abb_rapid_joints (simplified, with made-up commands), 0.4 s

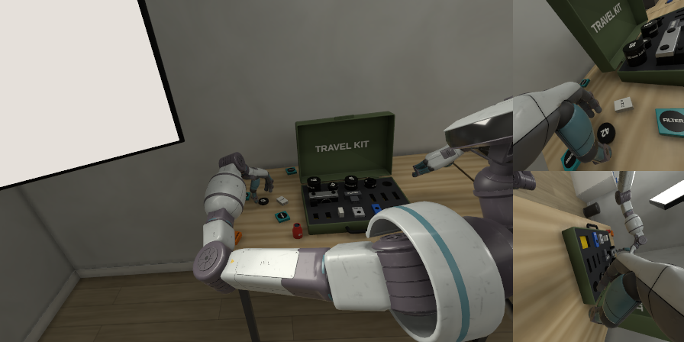R joints 85 74 -52 122 99 -48 -74, 667 -252 924, 61 10 -79, -16 99 0, 23, tips 22 28 153, 23 88 155, 9 54 92. L joints 85 54 -40 82 86 -70 -33, 836 397 853, 2 -3 -100, -68 73 -4, 73, tips 22 -11 153, 34 -104 155, 9 -104 155. Torso joints 347. Base. Camera -223 477 1601, 86 -6 -51, -15 -98 -14
T_ROB_R: MoveAbsJ [85.0,74.1,-52.0,121.7,99.2,-47.5,-74.3], v10, fine, tool0;
T_ROB_R: g_MoveTo 22.7;
T_ROB_R: Set_thumb [21.5,27.9,153.0];
T_ROB_R: Set_index [22.8,88.0,154.8];
T_ROB_R: Set_middle [8.7,54.1,92.4];
T_ROB_L: MoveAbsJ [84.6,53.7,-39.5,81.5,86.1,-70.0,-32.9], v10, fine, tool0;
T_ROB_L: g_MoveTo 72.8;
T_ROB_L: Set_thumb [21.6,-10.9,152.8];
T_ROB_L: Set_index [33.6,-104.2,154.6];
T_ROB_L: Set_middle [8.7,-104.2,154.9];
Set_torso [347.0];
Set_base [0.0,0.0,0.0];

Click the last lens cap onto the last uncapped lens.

T_ROB_R: g_MoveTo 22.4;
T_ROB_R: Set_thumb [21.4,27.6,153.0];
T_ROB_R: Set_index [22.8,88.2,154.0];
T_ROB_R: Set_middle [8.7,54.2,92.6];
T_ROB_L: MoveAbsJ [83.8,53.6,-39.5,81.6,85.7,-69.2,-33.1], v30, fine, tool0;
T_ROB_L: g_MoveTo 72.6;
T_ROB_L: Set_thumb [21.6,-10.6,152.9];
T_ROB_L: Set_middle [8.7,-104.0,154.8];
Set_base [0.1,0.2,0.0];
